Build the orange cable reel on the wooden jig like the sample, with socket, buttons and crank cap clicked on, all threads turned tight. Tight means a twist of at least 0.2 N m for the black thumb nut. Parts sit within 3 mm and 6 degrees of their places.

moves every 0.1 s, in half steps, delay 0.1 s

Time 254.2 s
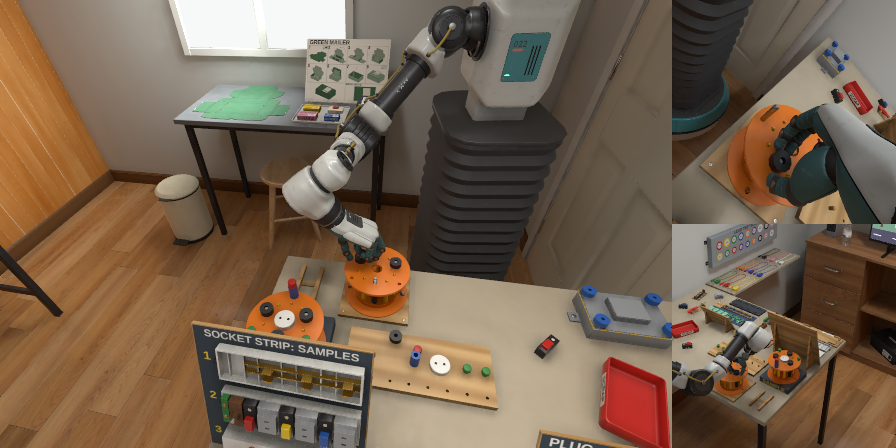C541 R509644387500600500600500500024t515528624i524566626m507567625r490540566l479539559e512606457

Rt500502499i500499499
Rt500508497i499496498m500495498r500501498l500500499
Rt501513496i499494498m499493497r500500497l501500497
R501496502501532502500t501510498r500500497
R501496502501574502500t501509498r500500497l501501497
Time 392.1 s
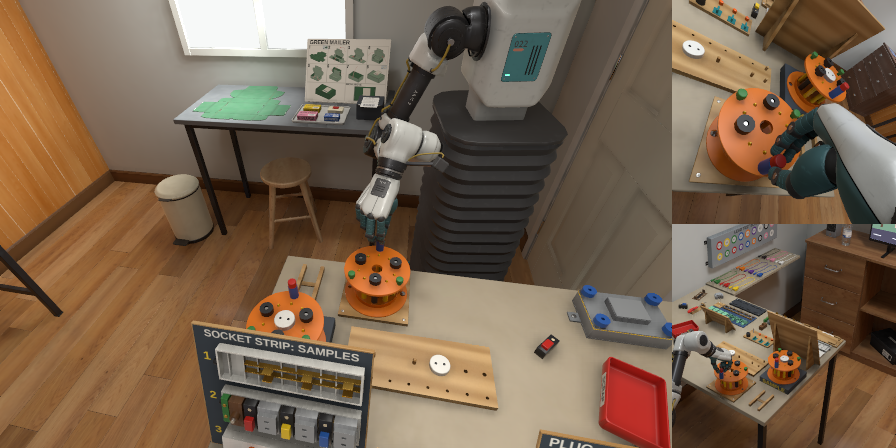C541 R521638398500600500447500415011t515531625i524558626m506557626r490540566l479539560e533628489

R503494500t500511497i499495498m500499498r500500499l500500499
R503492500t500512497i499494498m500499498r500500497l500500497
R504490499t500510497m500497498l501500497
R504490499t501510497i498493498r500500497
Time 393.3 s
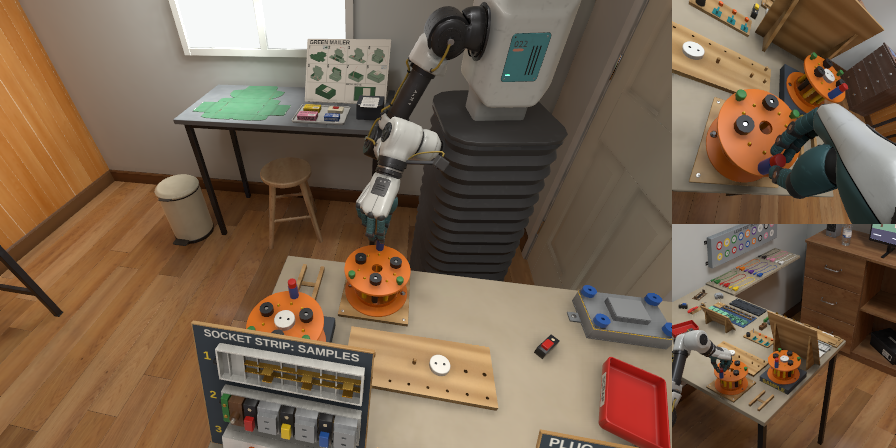C541 R522637398500600500447500415011t515533625i524559626m506559625r491540560l479540554e533628489

Rt500495500i500505500m500505500r500500501l500500501
R502496499t500493499i500509499m500508500r500500502l500500502
R502492499t500495499i500506499m500505500r500500504l500500503
R502484499t500498500m500503500r500500504l500500503
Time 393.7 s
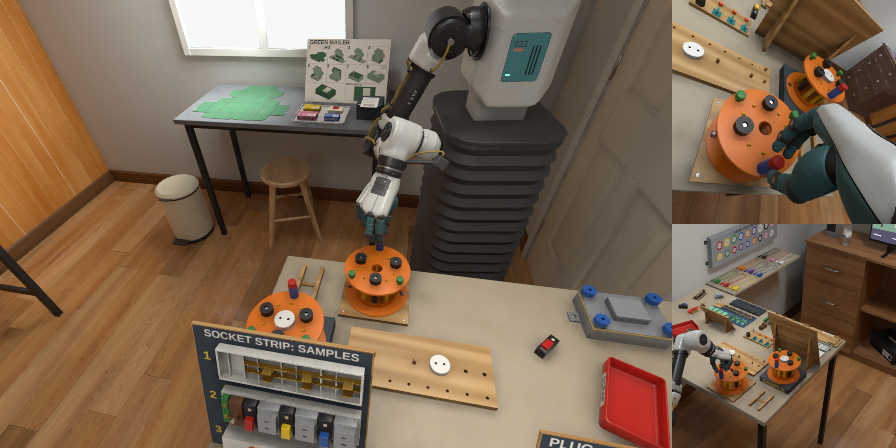C541 R522636398500600500447500415025t515526624i524567625m506566625r491540562l478540556e532627489

R504478499i499500500
R504472499r500500502l500500502
R504470499
R502480499
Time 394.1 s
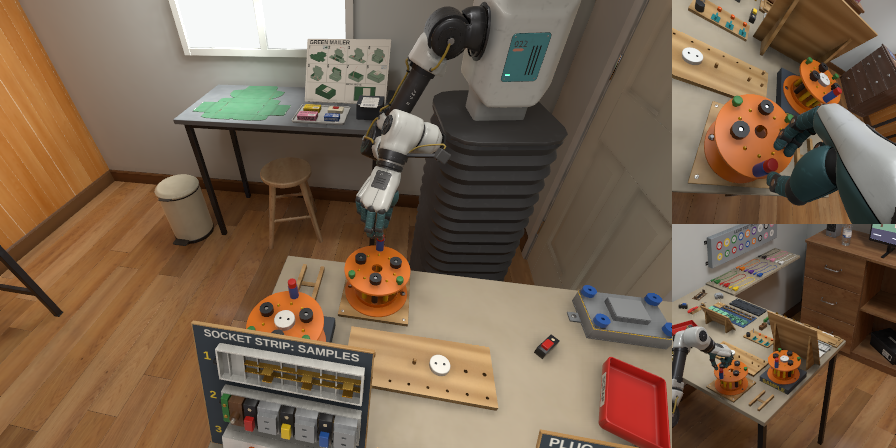C541 R522631398500600500447500415026t515526625i523567625m506567625r491540565l478540559e530626486

Rl501499501
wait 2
Rt500499500i500502500m500499500
Rt500491501i499512502m499493496
Rt500478502i497525502m499481478
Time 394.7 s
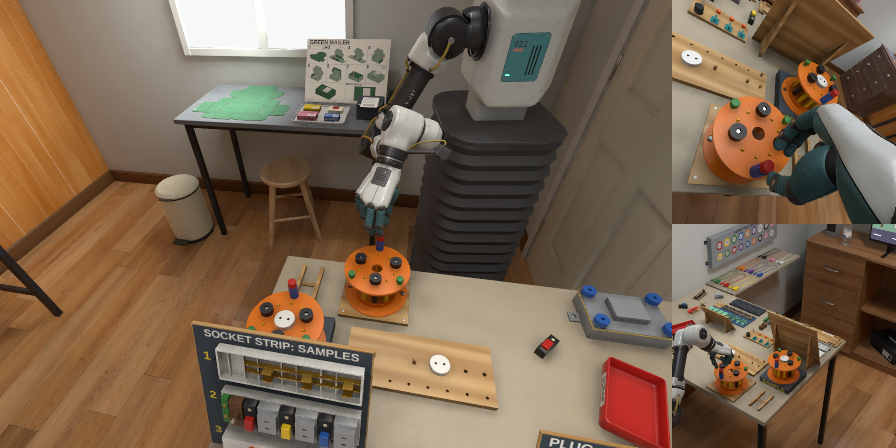C541 R521630398500600500447500415027t515526625i523568626m506566625r491540566l479539560e529626486

Rt500468500i494531499m499480462
Rt500471497i493525496m498488461
Rm500495476
Rm501499489
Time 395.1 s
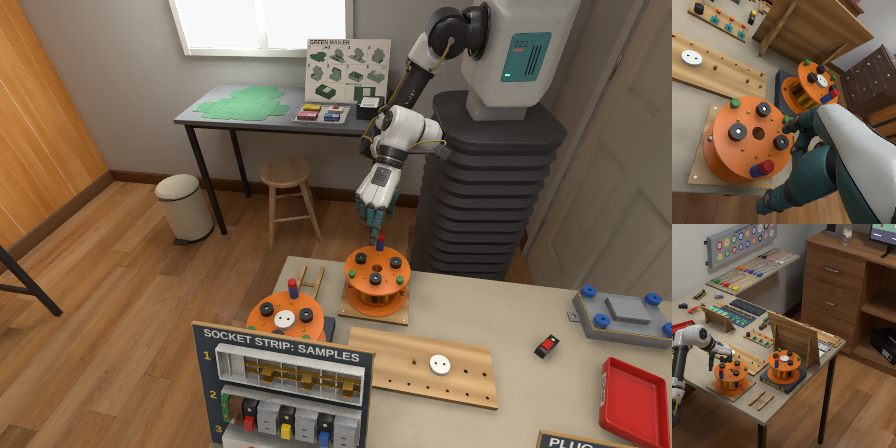C541 R522631398500600500447500415067t515492624i517603625m505544582r491540566l479539560e529626486

Rm501499495
Rm501500497
hold
hold
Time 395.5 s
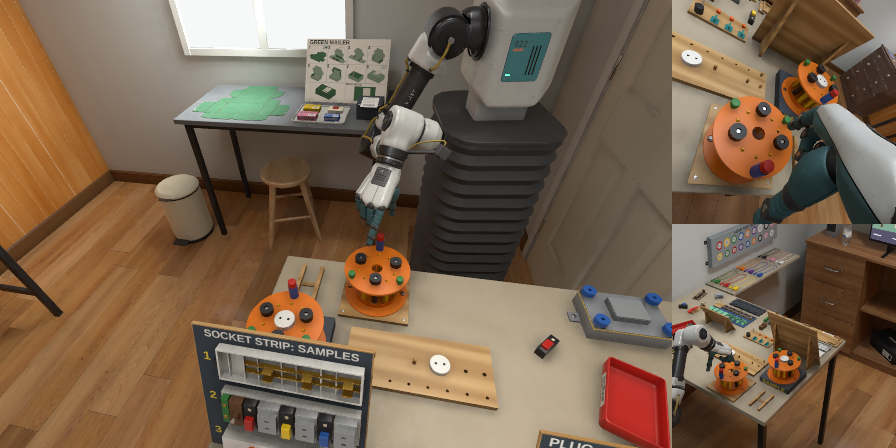C541 R522631398500600500447500415072t515488623i515605624m506543575r491540566l479539560e529626486

R505476496t500509502i499485502
R506458491t500512502i499483502
R513472468500502500500t500514501i500486501
R522502443500506500500t500510500i500490500
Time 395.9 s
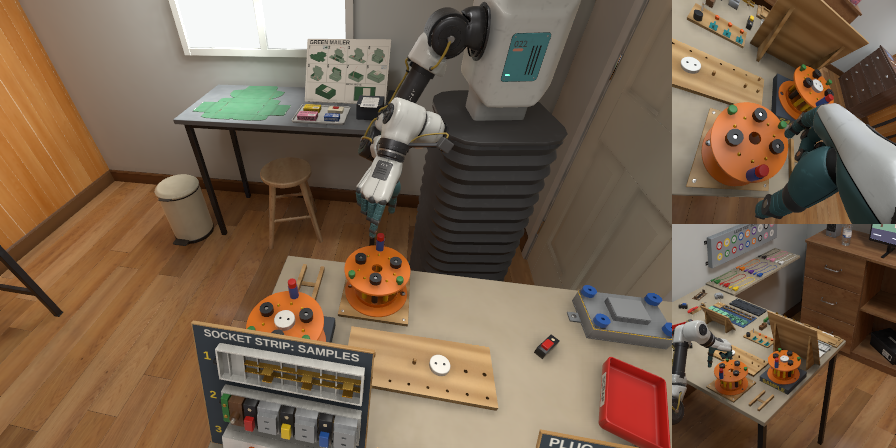C541 R522626395500600500446500416052t515500625i515589626m506543575r491540566l479539560e533627478

R530520424500508500500t500509499i500497499
R533536415500508500500t500509500i500498500
R533550412501508502500t500504500i500498500
R535558411501508502500t500501500
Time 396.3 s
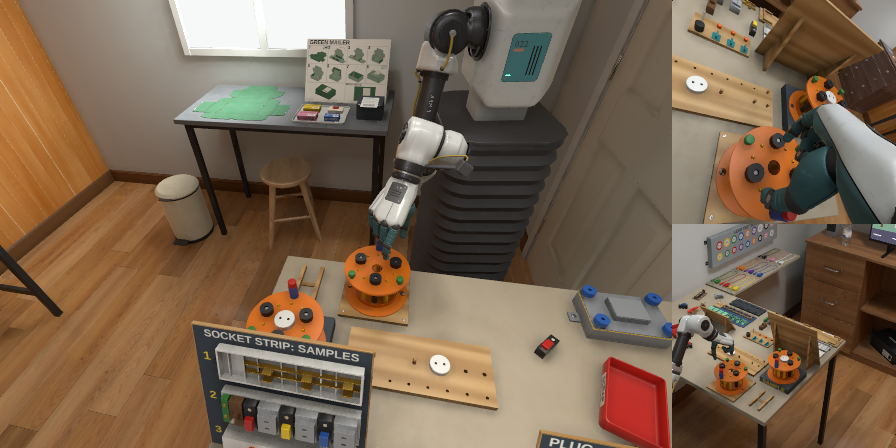C541 R529633378500600500441501419039t515510625i515584626m506543575r491540566l479539560e557631461

R535556411498508501500t500511499i501486499m500500498r499500499l500501499
R532556410498508501500t500502500i500496500m500500499r499500500l500501500
R532556410498508501500i500503500r500500501
R533558407498510501500m500500501l500500501
